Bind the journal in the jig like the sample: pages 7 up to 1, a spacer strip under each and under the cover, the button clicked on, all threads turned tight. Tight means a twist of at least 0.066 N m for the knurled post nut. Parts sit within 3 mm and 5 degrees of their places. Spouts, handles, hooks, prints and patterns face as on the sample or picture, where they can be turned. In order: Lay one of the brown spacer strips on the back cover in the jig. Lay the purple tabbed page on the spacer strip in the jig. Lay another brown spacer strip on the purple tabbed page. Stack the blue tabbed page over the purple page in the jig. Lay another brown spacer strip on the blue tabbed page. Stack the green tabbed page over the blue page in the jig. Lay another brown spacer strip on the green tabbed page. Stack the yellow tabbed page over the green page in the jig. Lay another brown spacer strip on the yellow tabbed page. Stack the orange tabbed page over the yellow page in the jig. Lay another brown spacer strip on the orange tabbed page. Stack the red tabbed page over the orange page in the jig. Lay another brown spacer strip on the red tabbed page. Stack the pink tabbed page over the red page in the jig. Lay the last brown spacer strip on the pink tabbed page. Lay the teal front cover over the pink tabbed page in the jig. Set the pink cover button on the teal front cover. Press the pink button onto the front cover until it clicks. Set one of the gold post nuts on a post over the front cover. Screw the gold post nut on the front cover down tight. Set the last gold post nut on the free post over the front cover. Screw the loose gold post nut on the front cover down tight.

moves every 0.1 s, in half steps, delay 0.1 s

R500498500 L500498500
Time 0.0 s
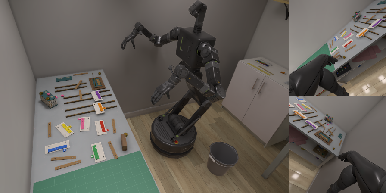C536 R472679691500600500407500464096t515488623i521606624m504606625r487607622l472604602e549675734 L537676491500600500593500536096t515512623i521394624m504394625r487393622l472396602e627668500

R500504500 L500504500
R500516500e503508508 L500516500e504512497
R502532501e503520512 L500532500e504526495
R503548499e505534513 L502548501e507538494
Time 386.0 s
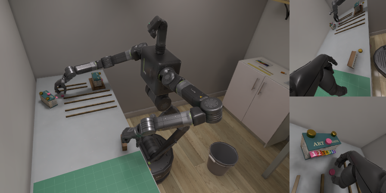C536 R344730566500600500401500512034t515523624i524571625m507571625r490540566l478539559e434677607 L493704425500600500589500454052t515499624i515407625m506456574r491460566l479461560e586632418

R502532501
R501530503
R501524503
R499514502
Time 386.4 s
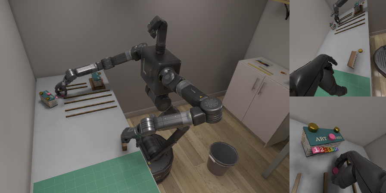C536 R344737566500600500401500512034t515522624i524571625m507571625r490540566l478539559e435679605 L493704425500600500589500454052t515499624i515407625m506456574r491460566l479461560e586632418

R500506500
hold
hold
Rt500503500i500498500m500498500
Rt500505500i500496500m500495500
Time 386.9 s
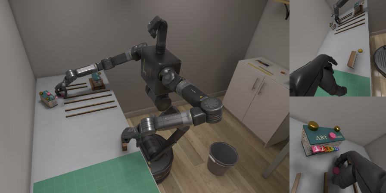C536 R344737566500600499401500512034t515522624i524571625m507571625r490540566l478539559e435679605 L493704425500600500589500454052t515499624i515407625m506456574r491460566l479461560e586632418

hold
Rt501506500i500495500m500495500
Rt501506500i500495500m500495500
Rt501506500i500495500m500495500
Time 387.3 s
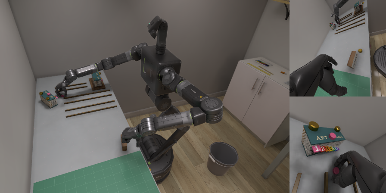C536 R344737565500600499401500512025t514525625i524565625m507564625r490540566l478539559e435679604 L493704425500600500589500454052t515499624i515407625m506456574r491460566l479461560e586632418

Rt501507499i500495500m500495500
Rt500507499i500495500m500495500
Rt500502499i500495500m499500500
Rt500503500i500499500m500499500
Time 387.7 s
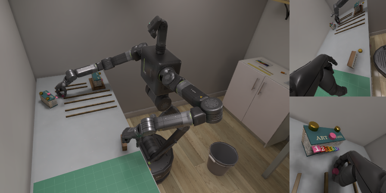C536 R344737565500600499401500512018t515527625i524560626m507561626r490540566l478539559e435679604 L493704425500600500589500454052t515499624i515407625m506456574r491460566l479461560e586632418

Rt501509498i499498499m500497499r500500499l501500499
Rt501515496i499496498m500494497r500500497l501500497
R501504503t502518495i499494498m499493497
R501500503t502516496m499493497r500500497l501500497
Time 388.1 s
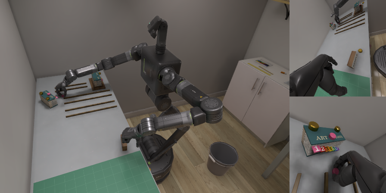C536 R344737565500600499401500512016t515529624i524560625m506560625r490540564l479539557e435679604 L493704425500600500589500454052t515499624i515407625m506456574r491460566l479461560e586632418

R501494503i499493498m500492497r500500497l501500497
R499482502t501515496m500492497r500500497
R499470502r500500497l500500498
R499464502r500500497l500500498
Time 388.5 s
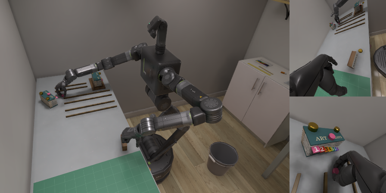C536 R344734565500600500401500512016t515529625i524560625m506561625r490540560l479539554e435678605 L493704425500600500589500454052t515499624i515407625m506456574r491460566l479461560e586632418

R501466503e494484513
R501474503
R501484503r500501498l500501499
hold
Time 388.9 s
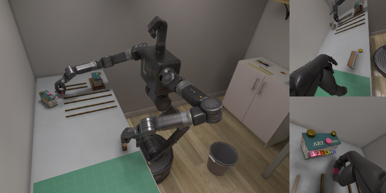C536 R344729566500600500401500512016t515529625i524560625m506561625r491540558l479539552e434676607 L493704425500600500589500454052t515499624i515407625m506456574r491460566l479461560e586632418

hold
Rr499501499l500501499
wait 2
R511484510500498500500r500502499l500501500
R524468520500496500500
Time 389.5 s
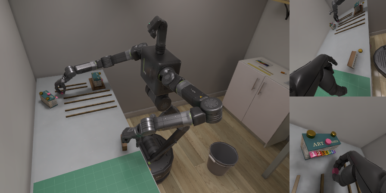C536 R345728566500600500401500512016t515529625i524560625m506561625r490542556l478541551e434676608 L493704425500600500589500454052t515499624i515407625m506456574r491460566l479461560e586632418

R544442543500490500500
R563422559500486500500
R585414578500480500500
R602424588500476500500
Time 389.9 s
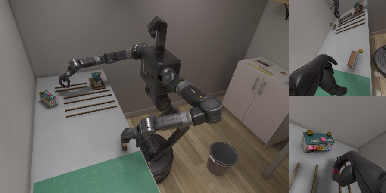C536 R356714576499600500400499503016t515529625i524560625m506561625r490543556l478542551e440673628 L493704425500600500589500454052t515499624i515407625m506456574r491460566l479461560e586632418

R609448596501474498500e577446645
R609472596499474497500e587430634
R606492593499476497500e594414620
R607498595499474497500
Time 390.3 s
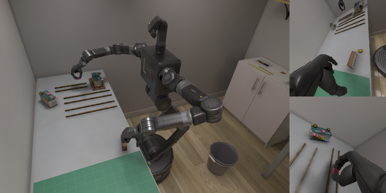C536 R378707595499600500401499486016t515529625i524560625m506561625r490543556l478542551e457660656 L493704425500600500589500454052t515499624i515407625m506456574r491460566l479461560e586632418

R608500594499474497500
R605498592501476498500
R594502582501478498500
R580506569498480499500
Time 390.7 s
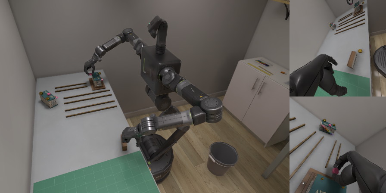C536 R399708613499600501405500469016t515529625i524560625m506561625r490543556l478542551e477631669 L493704425500600500589500454052t515499624i515407625m506456574r491460566l479461560e586632418

R556516549498486499500
R534524532
R515526516501496498500
R504520506
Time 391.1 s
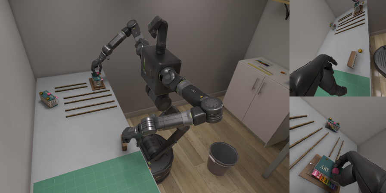C536 R408711621499600500407500462016t515529625i524560625m506561625r490543556l478542551e483621669 L493704425500600500589500454052t515499624i515407625m506456574r491460566l479461560e586632418

R500512500
R498506499
hold
hold
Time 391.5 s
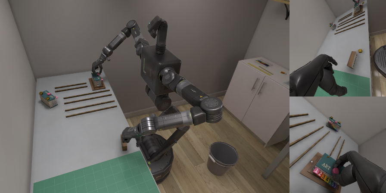C536 R408713621500600500407500462016t515529625i524560625m506561625r490543556l478542551e482622669 L493704425500600500589500454052t515499624i515407625m506456574r491460566l479461560e586632418

hold
R498500499
Rt500515496i498492497
hold
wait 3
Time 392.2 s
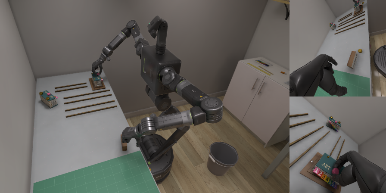C536 R408713621500600500407500462016t514529625i523559625m506560625r490543556l478542551e482622669 L493704425500600500589500454052t515499624i515407625m506456574r491460566l479461560e586632418

R496500498
R495500497
hold
hold
hold
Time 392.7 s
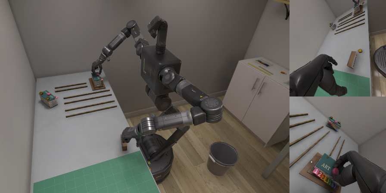C536 R407713621500600500407500462016t514529625i523559625m506560625r490543556l478542551e482623669 L493704425500600500589500454052t515499624i515407625m506456574r491460566l479461560e586632418

R496502498
R495502497
R493504497
R493502497
R495502497
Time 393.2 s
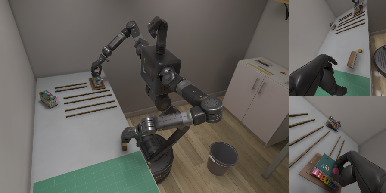C536 R406714620500600500407500462016t514529625i523559625m506560625r490543556l478542551e481624669 L493704425500600500589500454052t515499624i515407625m506456574r491460566l479461560e586632418

hold
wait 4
R499498502
hold
R500500500
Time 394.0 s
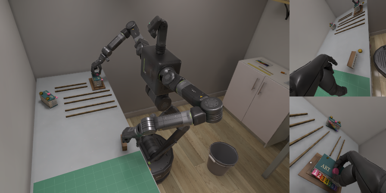C536 R406714621500600500407500462016t514529625i523559625m506560625r490543556l478542551e481624669 L493704425500600500589500454052t515499624i515407625m506456574r491460566l479461560e586632418

R500504500
hold
R498504499
R498504499
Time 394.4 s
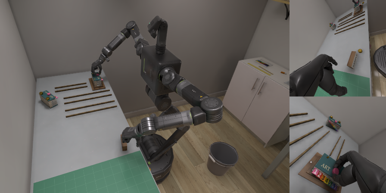C536 R406715621500600500407500462016t514529625i523559625m506560625r490543556l478542551e481624670 L493704425500600500589500454052t515499624i515407625m506456574r491460566l479461560e586632418

hold
R496502498
hold
hold
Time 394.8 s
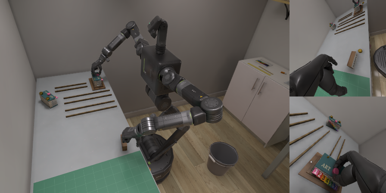C536 R406715620500600500408500462016t514529625i523559625m506560625r490543556l478542551e480625670 L493704425500600500589500454052t515499624i515407625m506456574r491460566l479461560e586632418

R501500498
hold
R500500500
R499498502t502515496i499493498
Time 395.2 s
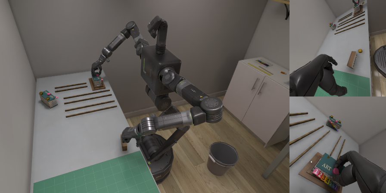C536 R407716620500600500407500462016t514529625i523559625m506560625r490543556l478542551e481625670 L493704425500600500589500454052t515499624i515407625m506456574r491460566l479461560e586632418

R499500502
R497500501
hold
hold
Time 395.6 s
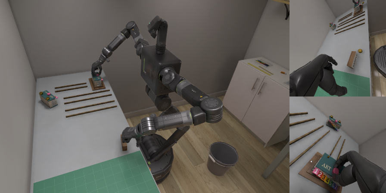C536 R406716621500600500407500462016t514529625i524559625m506560625r490543556l478542551e481625670 L493704425500600500589500454052t515499624i515407625m506456574r491460566l479461560e586632418

R496500498
hold
R496500498
R498502499
R499504497
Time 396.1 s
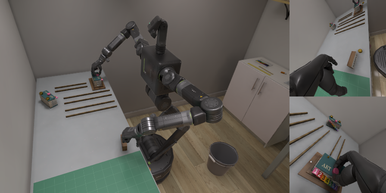C536 R406716621500600500407500462016t514529625i524559625m506560625r490543556l478542551e480625670 L493704425500600500589500454052t515499624i515407625m506456574r491460566l479461560e586632418

R501504498
hold
R498504499
R498504499
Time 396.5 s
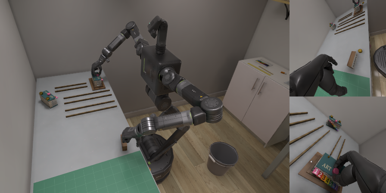C536 R406716621500600500407500462016t514529625i524559625m506560625r490543556l478542551e480625670 L493704425500600500589500454052t515499624i515407625m506456574r491460566l479461560e586632418

hold
hold
Rt501508498i499497499m500496499
Rt501500500i500499500m500499500
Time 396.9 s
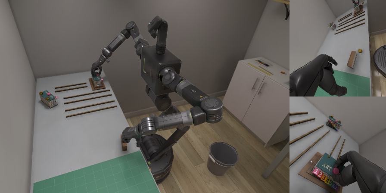C536 R406716621500600500407500462016t514529625i524559625m506560625r490543556l478542551e480625670 L493704425500600500589500454052t515499624i515407625m506456574r491460566l479461560e586632418

Rt500499500i500501500m500501500
Rt500499500i500502500m500502500
Rt500499500i500503500m500503500
Rt500498500i500503500m500503500
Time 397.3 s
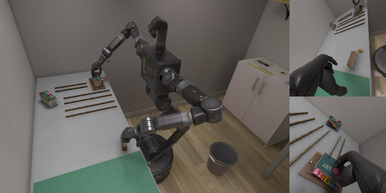C536 R406716621500600500407500462020t514526625i524561625m506562625r490543556l478542551e480625670 L493704425500600500589500454052t515499624i515407625m506456574r491460566l479461560e586632418

Rt500495500i500509500m500508500r500499504l501498502
Rt500497500i500511500m500509500l501498503
Rt501499499i500510500m500508500r500498507l501498506
Rt501501499i500507500m500505500
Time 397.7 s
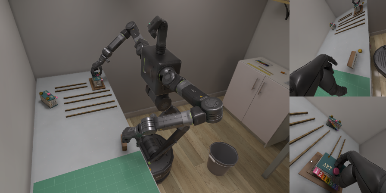C536 R407717621500600500407500462032t514523625i523570625m506570625r490541561l479540555e480625670 L493704425500600500589500454052t515499624i515407625m506456574r491460566l479461560e586632418

Ri500505501r500501503l500499503
Rt500501500r500500502l500500502
Ri501502501r500500502l500500502
Rm500498501
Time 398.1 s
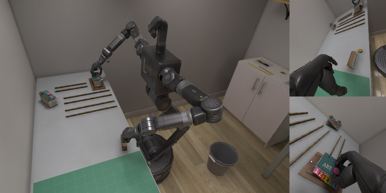C536 R406716621500600500407500462033t515524624i523572625m506573625r490541565l479539559e480625670 L493704425500600500589500454052t515499624i515407625m506456574r491460566l479461560e586632418

Ri501501501m500497501r500499501
Rm500497500r500499501
Ri500500501m500497500
R500502500i500499500
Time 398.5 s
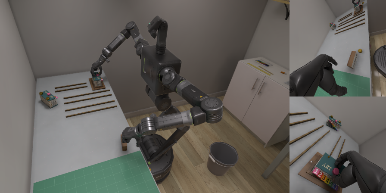C536 R406716621499600500407500462031t515525624i524571626m506570625r490540566l479539559e480625670 L493704425500600500589500454052t515499624i515407625m506456574r491460566l479461560e586632418

R500496500m500499500
R500488500i500499500
R498480499i500499500
R498480499i500499500
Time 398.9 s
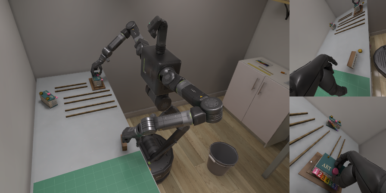C536 R406714621500600500407500462030t515525624i524570626m506569625r490540566l479539559e481624669 L493704425500600500589500454052t515499624i515407625m506456574r491460566l479461560e586632418

R498488499
R498494499499500497500
R498498499i500499500
Rt500502500i500495500m500497500
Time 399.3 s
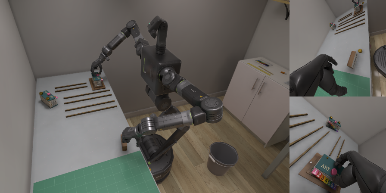C536 R406713621501600500407501462030t515525624i524570626m506569625r490540566l479539559e481622669 L493704425500600500589500454052t515499624i515407625m506456574r491460566l479461560e586632418

Rt500504500i500493500m500495500
Rt500504500i500493499m500495500
Rt500504500i500493499m500495500
Rt500504500i500494500m500495500
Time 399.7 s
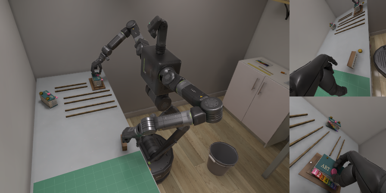C536 R407713621501600500407501462018t515529624i524561625m506563625r490540566l479539559e481622669 L493704425500600500589500454052t515499624i515407625m506456574r491460566l479461560e586632418

Rm500495500
Rt500504500i500495500m500495500
Rt500504500i500494500m500495500
Rt500504500i500494500m500495500
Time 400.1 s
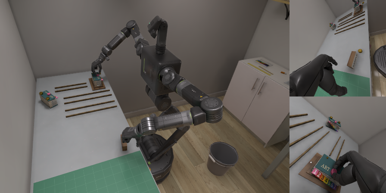C536 R407713621501600500407501462008t515533624i524555626m506557626r490540566l479539559e481622669 L493704425500600500589500454052t515499624i515407625m506456574r491460566l479461560e586632418

Rt500504500i500495500m500494500
Rt500504500
Rt500504500
R498500499t500504500
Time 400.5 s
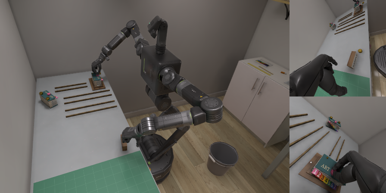C536 R406713621501600500407501462000t515538624i524550626m506551626r490540566l479539559e481622669 L493704425500600500589500454052t515499624i515407625m506456574r491460566l479461560e586632418

R498502499t500504500
R498504499t500501499i499499499m500499499
R498504499t500505498i499497498m500497498r500500499l500500499
Rt501510497i498495498m500495498r500500497l500500498
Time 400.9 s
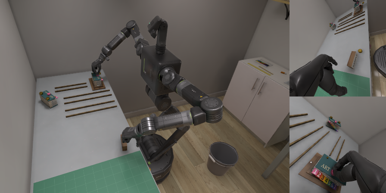C536 R406713621501600500407501462000t515540624i524550625m506550625r490540566l479539559e481623669 L493704425500600500589500454052t515499624i515407625m506456574r491460566l479461560e586632418

Rt500508498i499496499m500497499l501500497
Rr500500497
Rt500507497i499496498m499497498r500500497l501501497
R498502499t500504499i499497499m499498499r500500497
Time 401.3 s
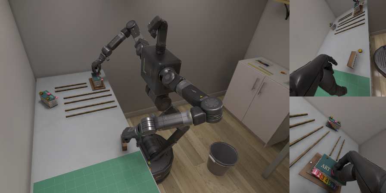C536 R406713621501600500407501462000t515542624i524549625m506549625r490540562l479539556e481623669 L493704425500600500589500454052t515499624i515407625m506456574r491460566l479461560e586632418

R498504499t500504498r500500497l500500498
R500506500t500505498r500501498l500501498
R500512500t501507497i499496498m500497498r500501498
R501516503t501508497m500496498r500501498l500501498
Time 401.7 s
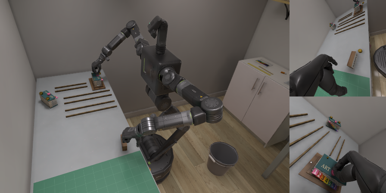C536 R407714621500600500407500462000t515542623i524549625m506549624r491541559l479541553e481623669 L493704425500600500589500454052t515499624i515407625m506456574r491460566l479461560e586632418

R501520503t501510497i498495498
R501524503t501511497m500496498r499501498
R501528503501500498500t501512496i498493497m500495498l500501499
R502532505
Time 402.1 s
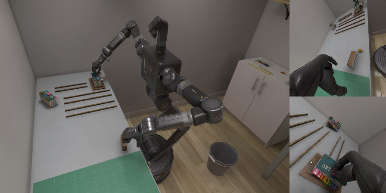C536 R407714620499600500408499462000t515542624i524550625m506548624r490542557l478541552e481624669 L493704425500600500589500454052t515499624i515407625m506456574r491460566l479461560e586632418

R502538505r500501499
R502540505
R504542506
hold
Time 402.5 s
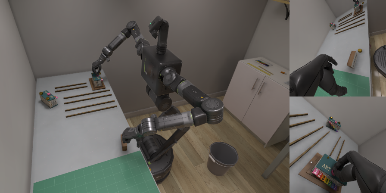C536 R407714620499600500408499462000t516543623i525550625m506548624r490542556l478542551e481624669 L494704425500600500589500454052t515499624i515407625m506456574r491460566l479461560e586633417

hold
R502536505
R502530505
R500516504
